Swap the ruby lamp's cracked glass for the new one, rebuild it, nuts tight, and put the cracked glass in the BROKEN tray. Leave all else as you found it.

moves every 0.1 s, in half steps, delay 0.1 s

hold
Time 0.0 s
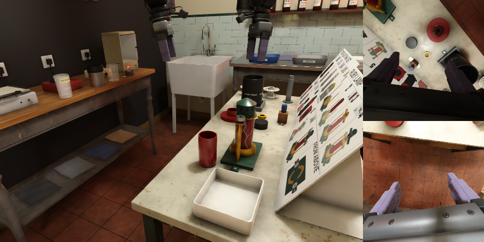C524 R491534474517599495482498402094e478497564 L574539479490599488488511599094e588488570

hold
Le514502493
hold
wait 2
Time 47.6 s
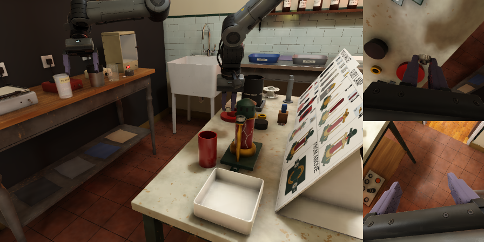C524 R407543468512582444402500479094e481487497 L545582455501600507405499532023e588465414

L491524504466590523500e519528515
L490524505470586528500
L490520508479576529500
L488514507487566527500e483482494
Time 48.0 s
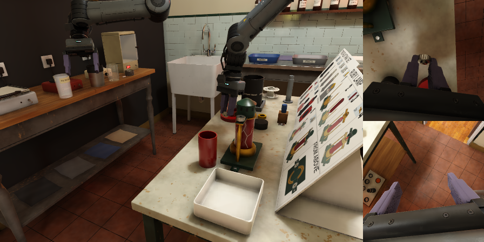C524 R407543468512582444402500479094e481487497 L544588457481597488446500584023e587466415

L490514508490560527500e525506495
L494514510493560529500e564526496
L495514511498564529500e574528500
L491514511500568533500e563524505
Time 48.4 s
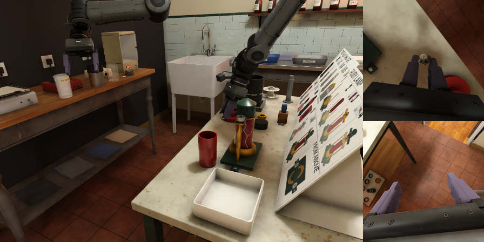C524 R407543468512582444402500479094e481487497 L542590459461592494485500599023e593468414

L489518517507576538500e551524509
L493520522511580538500e542526515
L497524519513572532500e529532526
L500524519512552522500e513532532
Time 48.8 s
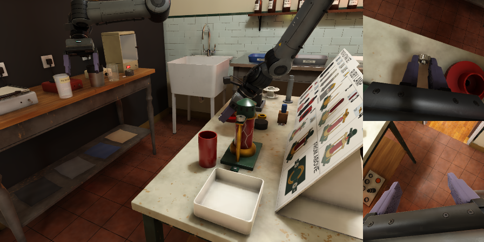C524 R407543468512582444402500479094e481487497 L540595463443577530546500589023e606476418

L501514510507526512500e503518521
hold
hold
hold
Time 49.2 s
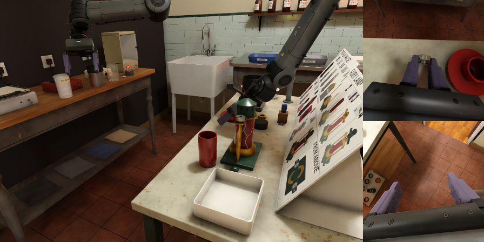C524 R407543468512582444402500480094e481487497 L540598465444571543561500579023e606478421

L499508502
L500514500e503514514
L500514500e507514514
L500510500500500500511e508510510
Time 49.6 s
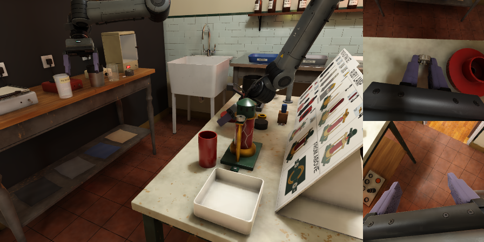C524 R407543468512582444402500479094e481487497 L540599465444571543561500579023e606479422

L500506500
hold
hold
hold
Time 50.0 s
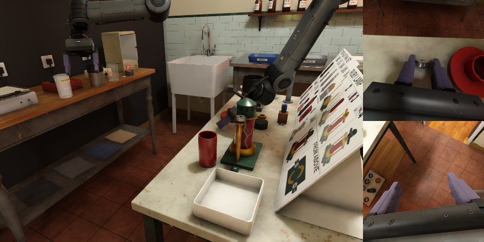C524 R407543468512582444402500479094e481487497 L540601465444571543561500579034e607481424

hold
hold
hold
hold
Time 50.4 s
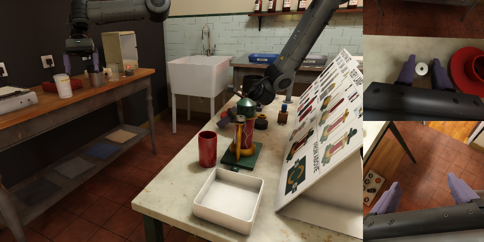C524 R407543468512582444402500480094e481487497 L540601465444571543561500579034e607481424

L500476500e518486483
L501448498e540472467
L503426488496502495500e546454451
L500410478491502492500
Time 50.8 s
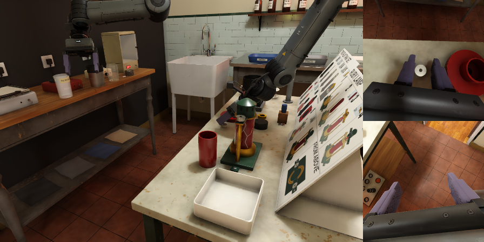C524 R407543469512582444402500480094e481487497 L541595465444571543561500579034e612478420

L499408461487504487500e527428439
L501414446481506481500e520428446
L501420432478506479500
L501428420479506477500
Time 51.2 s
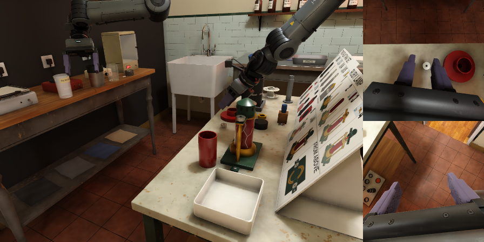C524 R407543468512582444402500479094e481487497 L541575456453580536563503577034e618463407

L501438410479508477500
L499444405479508477500
L502450401480506475500
L502454397480506475500
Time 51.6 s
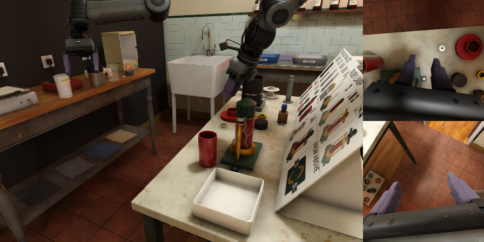C524 R407543468512582444402500479094e481487497 L541561437468592524568504573034e615446398

L501460394480508475500
L501466391480508475500
L499480390480506475500
L501498394482506476500e452494505
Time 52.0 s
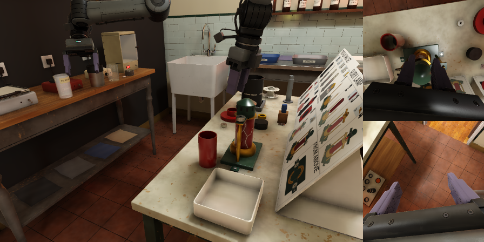C524 R407543468512582444402500480094e481487497 L542551414486599510572503569034e606434395

L500530422487504482500e459524512
L501560451492502490500
L500562478496502495500
L500548493
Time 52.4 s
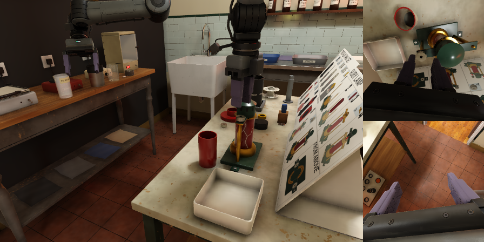C524 R407543468512582444402500479094e481488498 L542559396500600500575500566034e595439398

L501534498
L500524500
L500512500
hold
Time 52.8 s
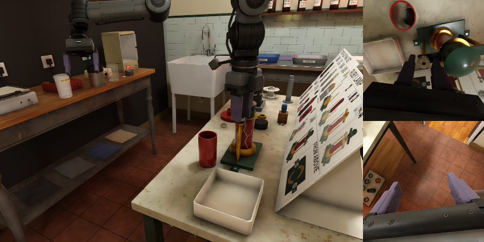C524 R407543468512582444402500480094e481487497 L542565395500600500575500566034e593442400

hold
L500500500500500500479
hold
hold
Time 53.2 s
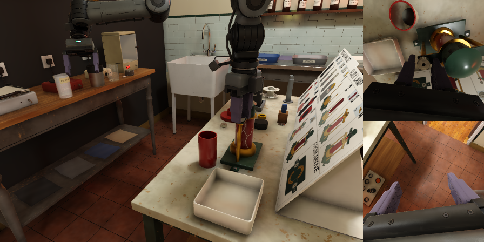C524 R407543468512582444402500479094e481487497 L542566395500600500575500566034e593443400

hold
hold
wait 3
L500500500500452500500
L500500500500402500500
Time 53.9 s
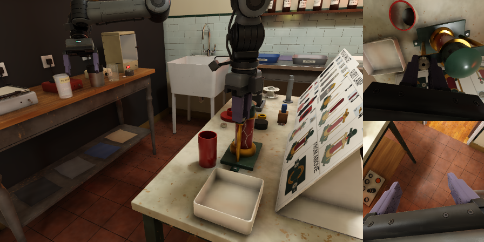C524 R407543468512582444402500480094e481487498 L542566395500600500564500577023e594444400

L500500500500386500500
L498500499500386500500
L498500499499386502500
L498500499499388502500
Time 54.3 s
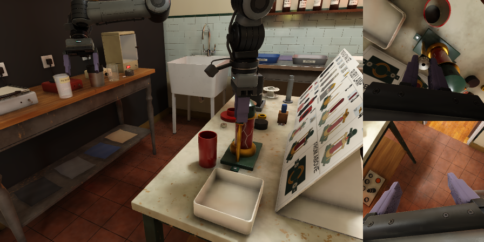C524 R407543469512582444402500479094e481487498 L542566395500600500493500600023e599449401

L498500499500386500500
L498500499500386500500
L498500499500386500500
L499500497499386502500
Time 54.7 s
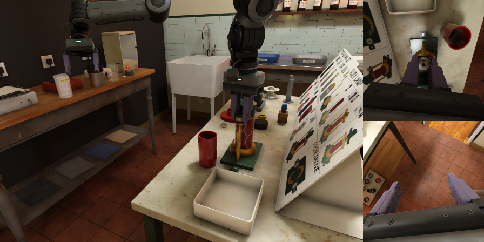C524 R407543469512582444402500480094e481487498 L542566396500600500419500558023e603456404

L499500497499388502500
L499500497500386500500
L499500497500386500500
L501500498500386500500
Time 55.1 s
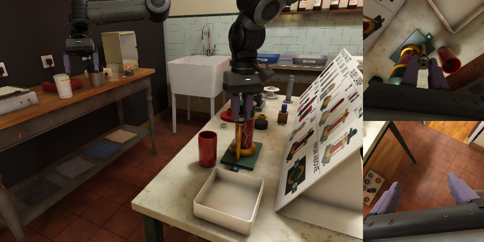C524 R407543469512582444402500480094e481487498 L542566396500600500403500474023e606463408

L501500498500386500500e506520516
L501500498500388500500
L501500498500386500500
L501500498500386500500
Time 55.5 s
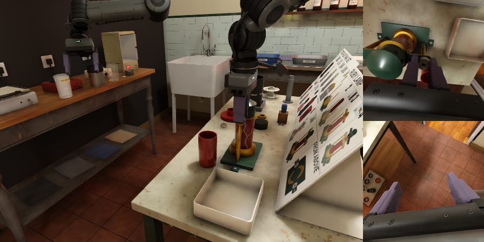C524 R407543469512582444402500480094e481487497 L542566395500600500458500409023e608468411

L501500498500386500500
L501500498500386500500
L501500498500388500500
L501500498500386500500
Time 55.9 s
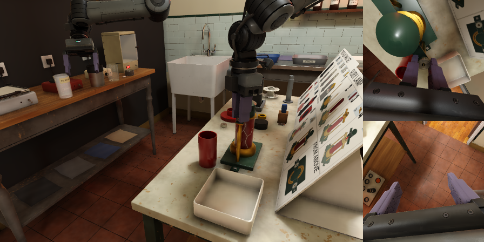C524 R407543469512582444402500480094e481487497 L542565395500600500553500415023e609476418

L501500498500386500500
L500500500500394500510
L500500500500436500508e498510511
L500500500500478500500
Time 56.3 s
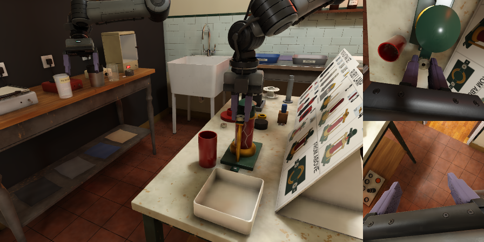C524 R407543468512582444402500479094e481487497 L542565395500600500596500471026e609480423

hold
L499500502500510500500
L499500502500550500500
L500500500500592500500
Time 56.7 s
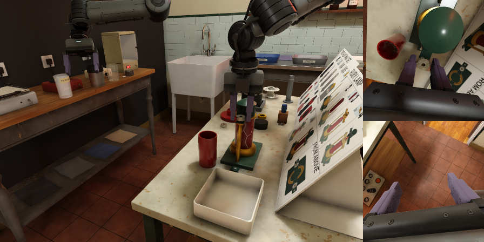C524 R407543468512582444402500479094e481487497 L542566396500600500590500457031e609479422

L501498498500610500500
L500498500500614500500
L500500500500614500500
L500500500500614500500
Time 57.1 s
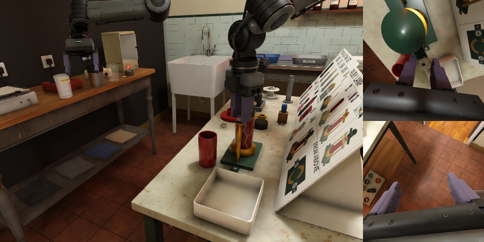C524 R407543468512582444402500479094e481487497 L542565395500600500536500407031e609475417

L500500500501614498500
L500500500501614498500
L500500500500614500500
L500500500500614500500
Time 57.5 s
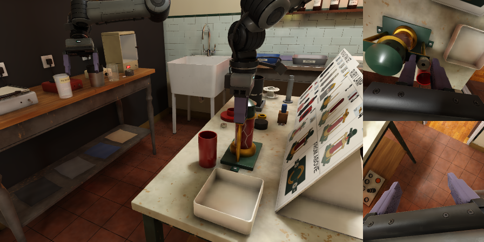C524 R407543468512582444402500480094e481487497 L542565395500600500442500419031e608468411

L500500500500614500500
L498498499500614500500e491468477
L501498498500614500500
L500500500500614500500
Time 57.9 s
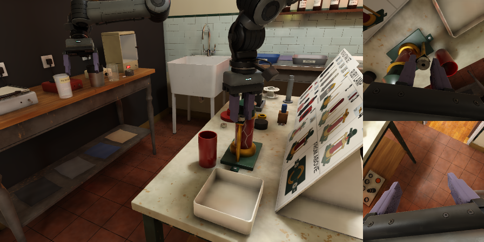C524 R407543468512582444402500479094e481487497 L542565395500600500401500483031e606463408

L501500503500614500500
L499500502500614500500
L499500497500612500500
L500500500500614500500
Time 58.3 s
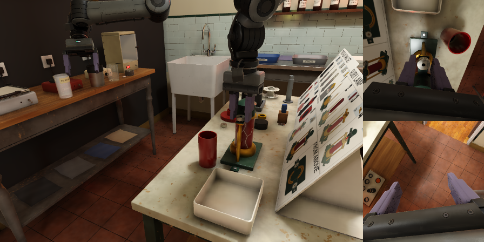C524 R407543468512582444402500479094e481487497 L542566395500600499424500565031e604457404

L500498500501614498500
L499498502501614498500
L498500499502614501500
L502500501502614501500e476464489
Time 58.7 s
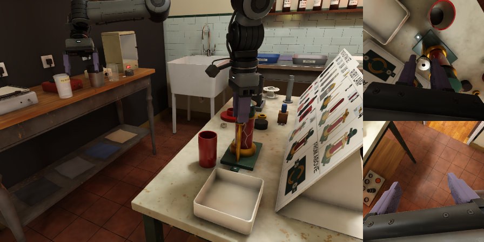C524 R407543468512582444402500480094e481487497 L542566395500600500513500599031e599449401

L500500500500612500500
L498500499500604500489
L500500500500566500500
hold
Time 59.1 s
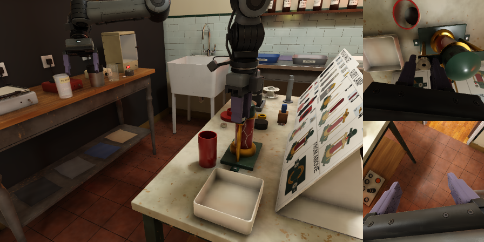C524 R407543468512582444402500480094e481487497 L542566395500600500575500566025e593443400

hold
hold
L500500500500500500495
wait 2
L500498500500450500500
L500498500500402500500
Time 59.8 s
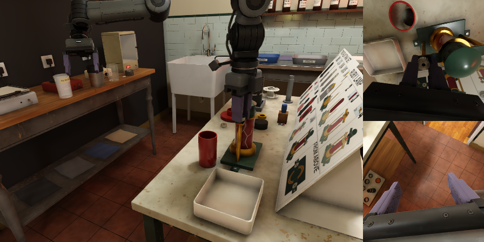C524 R407543468512582444402500479094e481487497 L542566395500600500576500565024e593442400

L500498500500388500500
L500500500500386500500
L498500499500386500500
L498500499499386502500
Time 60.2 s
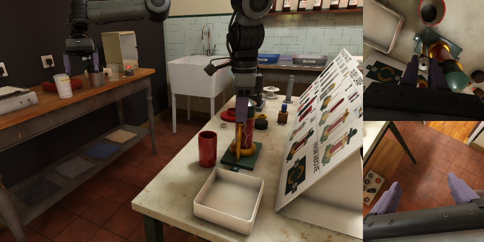C524 R407543468512582444402500479094e481487497 L542565395500600500505500600024e599449401

L498500499499386502500
L498500499500386500500
L498500499500386500500
L499500497500386500500
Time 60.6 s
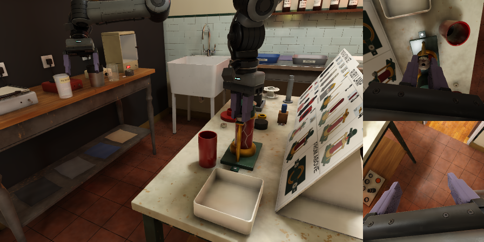C524 R407543469512582444402500480094e481487497 L542565396500600500419500559024e604458405

L499500497499386502500
L499500497499386502500
L499500497500386500500
L501500498500386500500e507522514
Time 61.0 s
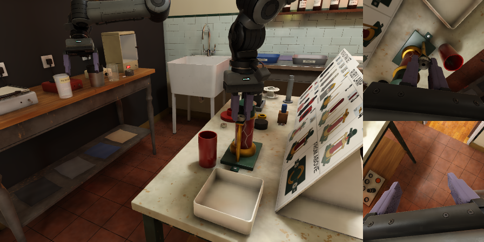C524 R407543469512582444402500480094e481487497 L542565396500600500401500486024e606463408

L501500498500386500500
L501500498500386500500
L501500498500386500500
L501500498500386500500
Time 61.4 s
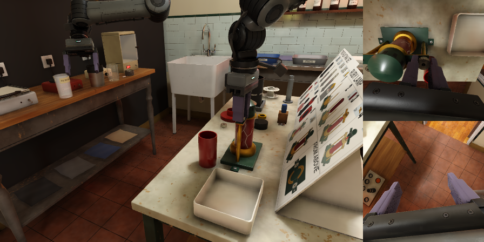C524 R407543469512582444402500480094e481487497 L542565395500600500448500415024e608468411

L501500498500386500500
L501500498500386500500
L501500498500386500500
L501500498500386500500
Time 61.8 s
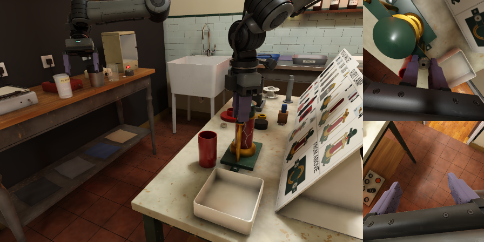C524 R407543469512582444402500480094e481487497 L542565395500600500533500406024e609474416

L501500498500386500500
L500500500500394500510
L500500500500436500508
L500500500500480500500
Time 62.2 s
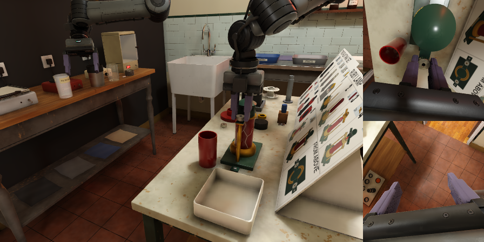C524 R407543469512582444402500480094e481487497 L542565395500600500593500464024e609480422

L500500500
L499500502500508500500
L499500502500550500500e502484482
L500500500500594500500
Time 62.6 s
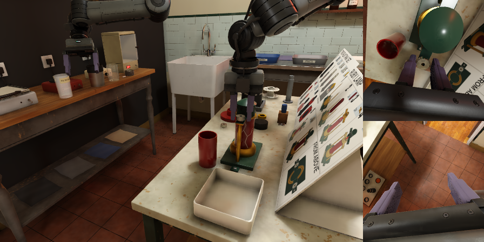C524 R407543468512582444402500479094e481487497 L542565395500600500594500465032e609479422

L499498497500610500500
L500500500500614500500
L500500500500614500500
L500500500500612500500
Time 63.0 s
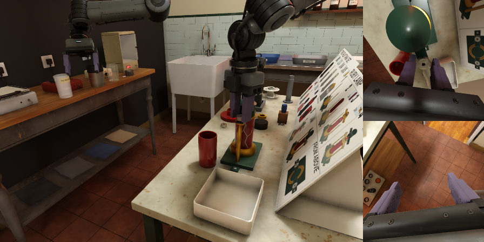C524 R407543468512582444402500479094e481487497 L542565395500600499546500411032e609475417

L500500500500612500500
L500500500501614498500
L500498500501614498500
L500498500500614500500
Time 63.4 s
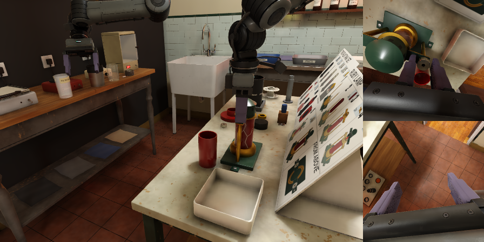C524 R407543468512582444402500479094e481487497 L542565395500600500451500413032e608468411

L502500501500614500500
L500500500500614500500
L498500499500614500500
L500500500500614500500e487466480
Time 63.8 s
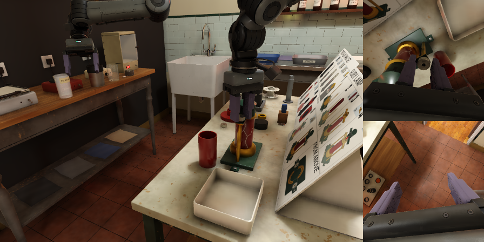C524 R407543468512582444402500479094e481487497 L542565395500600500404500472032e607464408

L500500500500614500500
L500498500500614500500
L500500500500614500500
L500500500500614500500
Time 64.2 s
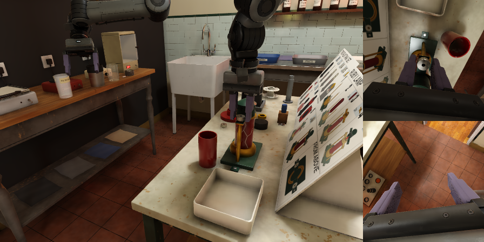C524 R407543468512582444402500480094e481487497 L542565395500600500424500565032e603455403

L500498500500614500500
L500498500501614498500
L500500500501614498500
L498500499502612501500
